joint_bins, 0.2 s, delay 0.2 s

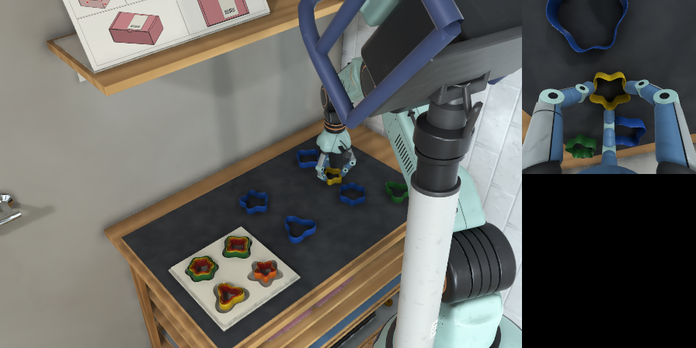R joints 26 51 75 3 50 -65, 543 -270 895, 0 0 -100, 80 60 0, 49, tips 0 -32 147, 29 17 147, -27 16 147. Torso joints 312. Base. Camera -254 628 1823, 62 -49 -62, -64 -77 -3

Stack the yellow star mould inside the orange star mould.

128 126 128 128 130 128 60 128 128 128 128 128 128 128 128 128 128 128 128 128
